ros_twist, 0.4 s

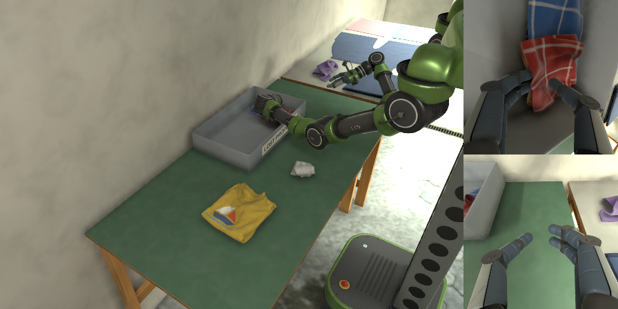R 575 -462 122, 82 -1 -57, 4 -100 8, 25, tips 0 -21 146, 12 21 146, -12 21 147. L 709 -145 49, 15 -48 -86, -9 -87 48, 24, tips 0 21 146, 12 -20 146, -12 -20 147. Base. Camera -27 1161 1004, 48 -61 -62, -81 -59 -4

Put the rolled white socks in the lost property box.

right_twist: {linear: {x: 0.000, y: 0.000, z: 0.000}, angular: {x: 0.00, y: 0.00, z: 0.00}}
right_gripper: {position: 0.025}
right_thumb: {thumb_x: 0.000, thumb_y: 0.000, thumb_z: 0.000}
right_index: {index_x: 0.000, index_y: 0.000, index_z: 0.000}
right_middle: {middle_x: 0.000, middle_y: 0.000, middle_z: 0.000}
left_twist: {linear: {x: 0.000, y: 0.021, z: 0.001}, angular: {x: 0.03, y: -0.01, z: 0.00}}
left_gripper: {position: 0.024}
left_thumb: {thumb_x: 0.000, thumb_y: 0.000, thumb_z: 0.000}
left_index: {index_x: 0.000, index_y: 0.000, index_z: 0.000}
left_middle: {middle_x: 0.000, middle_y: 0.000, middle_z: 0.000}
cmd_vel: {linear: {x: 0.000, y: 0.000}, angular: {z: 0.000}}
